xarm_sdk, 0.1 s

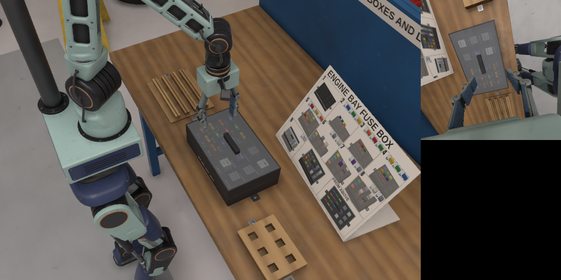R 323 -130 221, 2 1 -100, -100 -1 -2, 82. Base. Camera -72 -873 1156, 28 56 -78, 89 -45 -1
arm.set_servo_cartesian([323.4, -129.9, 221.2, -178.9, 0.3, -89.2])
arm.set_gripper_position(503)
base.move(0.0, 0.0, 0.0)

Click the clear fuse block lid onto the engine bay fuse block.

finish()
